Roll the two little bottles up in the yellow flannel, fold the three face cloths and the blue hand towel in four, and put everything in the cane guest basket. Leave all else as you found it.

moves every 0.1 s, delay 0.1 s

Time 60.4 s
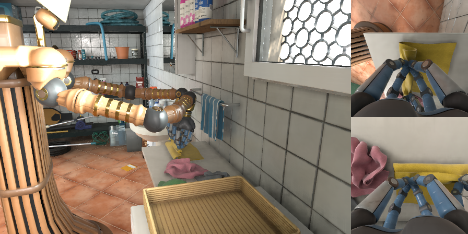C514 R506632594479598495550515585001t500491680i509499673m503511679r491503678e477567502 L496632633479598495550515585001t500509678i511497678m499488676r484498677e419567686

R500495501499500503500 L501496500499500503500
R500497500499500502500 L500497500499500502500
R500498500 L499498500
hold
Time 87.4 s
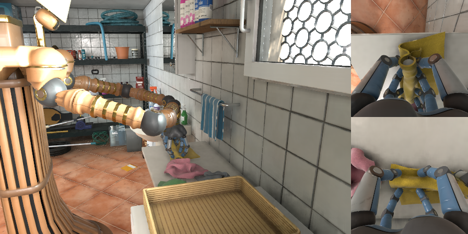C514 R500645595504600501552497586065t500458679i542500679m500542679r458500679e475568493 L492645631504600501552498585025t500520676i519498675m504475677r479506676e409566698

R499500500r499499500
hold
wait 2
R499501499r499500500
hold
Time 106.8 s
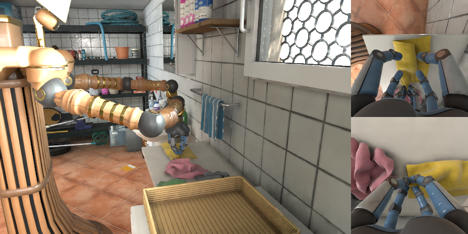C514 R502637585500600501552500585009t500491680i514501680m500519680r490501681e474567484 L494621635500600500552500586062t500541679i540500679m500459679r459500679e412554699

R492492498
R491492497e501495499
R490493497
R489493498
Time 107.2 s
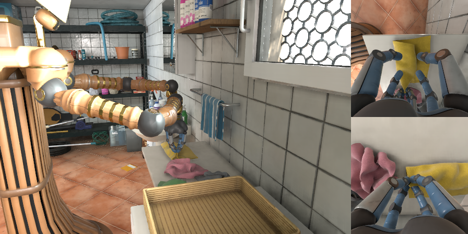C514 R499634584500600501552500585009t500491680i514501680m500519680r490501681e474565483 L494621635500600500552500586062t500541679i540500679m500459679r459500679e412554699

R489494498
R489495497
R489497497
R489498498
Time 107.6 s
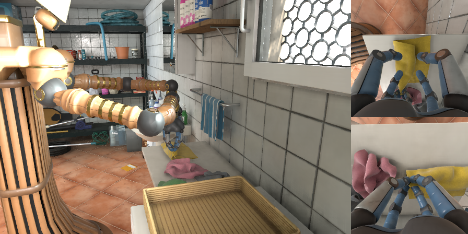C514 R494632583500600501552499585009t500491680i514501680m500519680r490501681e474565480 L494621635500600500552500586062t500541679i540500679m500459679r459500679e412554699

R489499498
R488500498
R488501498
R488501498
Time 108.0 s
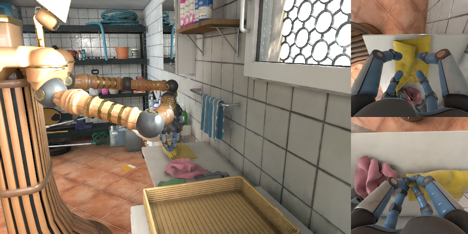C514 R489632582500600501552499585009t500491680i514501680m500519680r490501681e473566479 L494621635500600500552500586062t500541679i540500679m500459679r459500679e412554699

R490502498
R491502498e500500500
R493501499
R495501499
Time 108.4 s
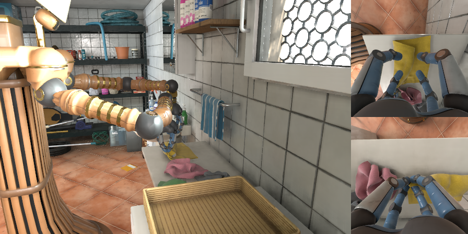C514 R485633582500600500552500585009t500491680i514501680m500519680r490501681e473566478 L494621635500600500552500586062t500541679i540500679m500459679r459500679e412554699

hold
hold
hold
hold
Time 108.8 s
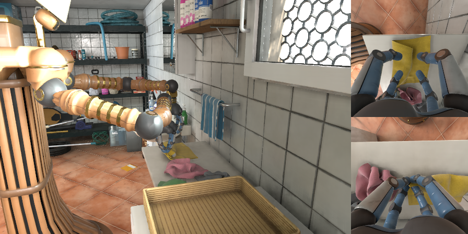C514 R485633582500600500552500585009t500491680i514501680m500519680r490501681e473567478 L494621635500600500552500586062t500541679i540500679m500459679r459500679e412554699

hold
L499502501t500495500i495500500m500505500r506500500
R499499500 L500505503t500489500i490500500m500511500r511500500
L501508505t500497500i498500500m500502500r502500500
L501511506t500496498i493500497m500507497r507500497
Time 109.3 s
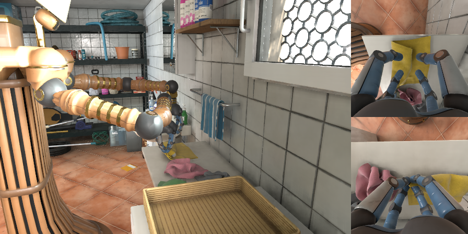C514 R485633582500600500552500585009t500491680i514501680m500519680r490501681e473567478 L494623635500600500552500586053t500536679i536500679m500463679r464500679e411555699

L501514506t500498500i498500500m500503500r503500500
R499499500 L501516506t500496501i497500501m500504501r504500501
L501516504t500497501i498500501m500502501r503500501e500506498
L500516501t500498499i498500499m500503499r503500499
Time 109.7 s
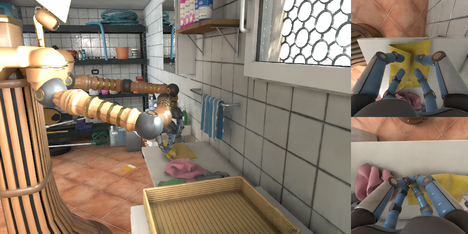C514 R485633582500600500552500585009t500491680i514501680m500519680r490501681e473567478 L495630638500600500552500586043t500531679i532500679m500468679r469500679e410559699

L499514500t500494497i491500496m500509496r510500496
L498512500t500498499i498500499m500502499r502500499
L499508500t500496499i495500498m500505498r506500498
L499505500t500494498i492500497m500508497r508500496
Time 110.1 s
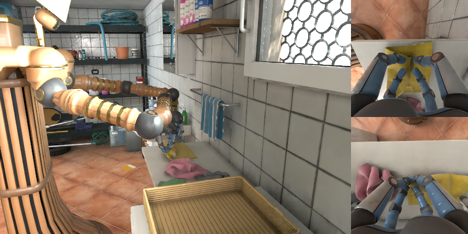C514 R485633582500600500552500585009t500491680i514501680m500519680r490501681e473567478 L495635638500600500552500585033t500527677i526500676m500474677r476500677e410561699

L499502500t500493497i490500496m500511496r511500495
Lt500504502i505500503m500495503r493500503
hold
hold
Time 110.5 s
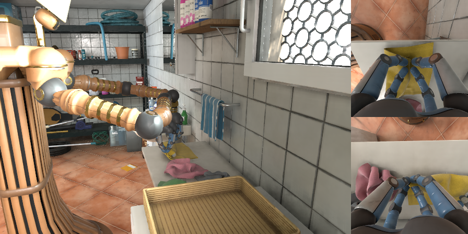C514 R485633582500600500552500585009t500491680i514501680m500519680r490501681e473567478 L495637638500600500552500586027t500524677i523500676m500478676r479500676e410562699

hold
L499500500
L499502500
L499503500
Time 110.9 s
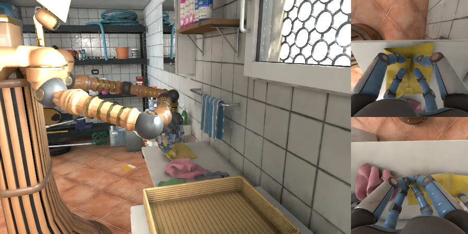C514 R485633582500600500552500585009t500491680i514501680m500519680r490501681e473567478 L495637638500600500552500586037t500528679i528500678m500472679r472500679e410562699

L499504499
L499504499
L499504500
L499505500
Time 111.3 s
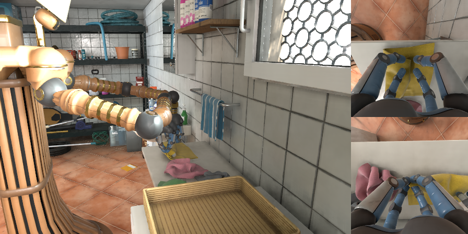C514 R485633582500600500552500585009t500491680i514501680m500519680r490501681e473567478 L495639638500600500552500586037t500528679i528500678m500472679r472500679e410564698

L499505500
L499504500
L499504500
L499505500
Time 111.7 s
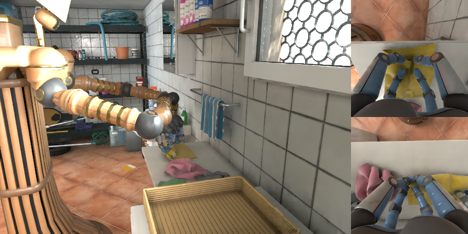C514 R485633582500600500552500585009t500491680i514501680m500519680r490501681e473567478 L495642638500600500552500586036t500528679i528500678m500472678r472500679e410565698

L498505500
L498505499m500497501
L499504499
L499503500
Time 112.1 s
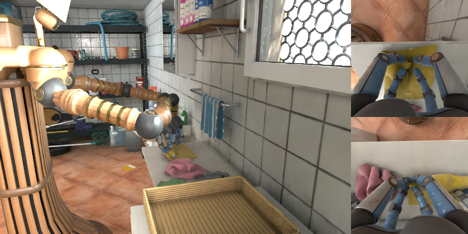C514 R485633582500600500552500585009t500491680i514501680m500519680r490501681e473567478 L495644638500600500552500586035t500528679i528500678m500474678r472500679e409566698

Lm500495502
hold
L499499500m500494503
hold
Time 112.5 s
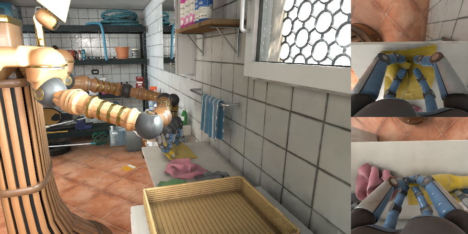C514 R485633582500600500552500585009t500491680i514501680m500519680r490501681e473567478 L495644639500600500552500586035t500528679i528500678m500473678r472500679e409566698

hold
Lm500496502
hold
hold
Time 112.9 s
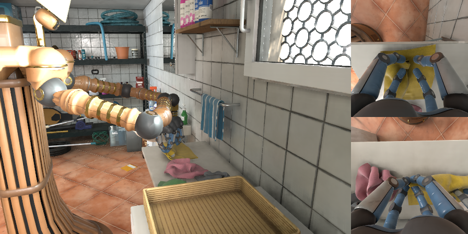C514 R485633582500600500552500585009t500491680i514501680m500519680r490501681e473567478 L495644639500600500552500586038t500528679i528500678m500471679r472500679e409566698

L498502498
L497503498
L497503498m500496501
L498504498
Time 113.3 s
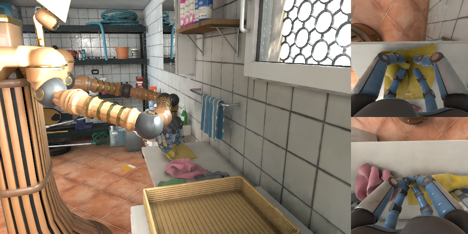C514 R485633582500600500552500585009t500491680i514501680m500519680r490501681e473567478 L495644638500600500552500586036t500528679i528500678m500472679r472500679e409566698

hold
hold
hold
Lt500496500i496500500m500501501r504500500
Lm500502501
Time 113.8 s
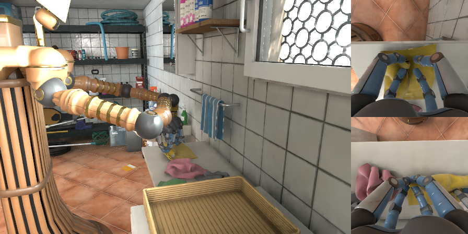C514 R485633582500600500552500585009t500491680i514501680m500519680r490501681e473567478 L495644638500600499552501586035t500528679i528500678m500473678r472500679e409566698

Lt500496500i496500500m500502501r505500500
Lt500496500i495500500m500503501r505500500
Lt500496500m500503501r505500500
Lt500496500i495500500m500504501r505500500
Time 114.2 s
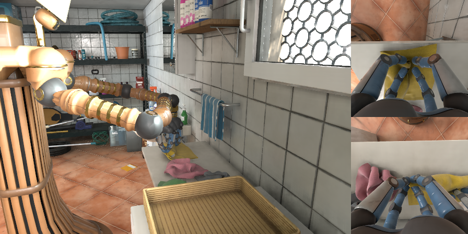C514 R485633582500600500552500585009t500491680i514501680m500519680r490501681e473567478 L495645638500600500552500586024t500522679i523500679m499478679r478500679e409567698

Lt500496500i495500500m501505500r505500500
Lt500496500i495500500m501506500r505500500
Lt500495501i495500500m501506500r506500500
Lt500495500i494500499m500506499r506500499
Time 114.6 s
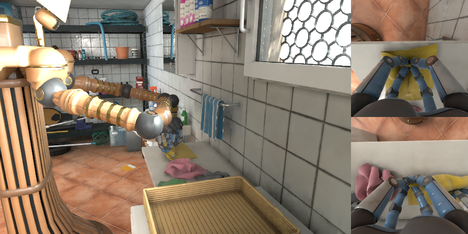C514 R485633582500600501552500585009t500491680i514501680m500519680r490501681e473567478 L495645638500600500552500586016t500517679i518500679m500482680r483500679e409567698

Lt500495500i494499500m500508499r506500500
Lt500494499i493499499m501503498r506500499
Lt500494499i492499498m501503498r506499499
Lt500493499i491499498r508499500
